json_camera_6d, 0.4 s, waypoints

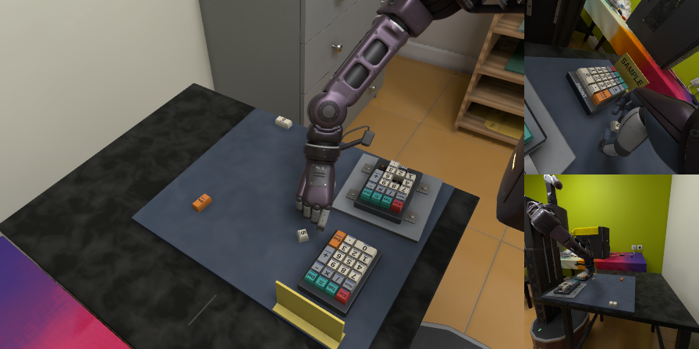R 113 81 762, 6 69 72, -22 72 -66, 15, tips 14 20 91, 14 60 92, 6 36 62, -9 34 55, -18 33 50. Base. Camera 665, -6 -69 -72
{"arm": {"position": [0.113, 0.081, 0.762], "rotation": [0.973, 0.121, -0.195, -0.221, 0.717, -0.661], "gripper": 0.015, "thumb": [0.014, 0.020, 0.091], "index": [0.014, 0.060, 0.092], "middle": [0.006, 0.036, 0.062], "ring": [-0.009, 0.034, 0.055], "little": [-0.018, 0.033, 0.050]}, "base": [0.000, 0.000, 0.000]}

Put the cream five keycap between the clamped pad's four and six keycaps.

{"arm": {"position": [0.073, 0.113, 0.766], "rotation": [0.973, -0.202, 0.112, 0.223, 0.699, -0.680], "gripper": 0.016, "thumb": [0.014, 0.020, 0.091], "index": [0.014, 0.060, 0.092], "middle": [0.006, 0.036, 0.062], "ring": [-0.009, 0.034, 0.055], "little": [-0.018, 0.033, 0.050]}, "base": [0.000, 0.000, 0.000]}
